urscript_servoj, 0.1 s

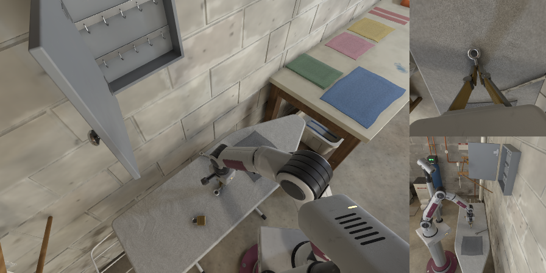R joints -52 26 110 0 43 89, 311 370 900, 1 1 -100, 60 80 1, 7. Camera -91 336 1892, 56 12 -82, 10 -99 -7
servoj([-0.9052, 0.4536, 1.9221, -0.0010, 0.7566, 1.5505])
rq_move(243)

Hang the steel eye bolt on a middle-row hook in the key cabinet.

servoj([-0.9057, 0.3626, 1.9420, 0.0073, 0.7544, 1.5496])
rq_move(255)
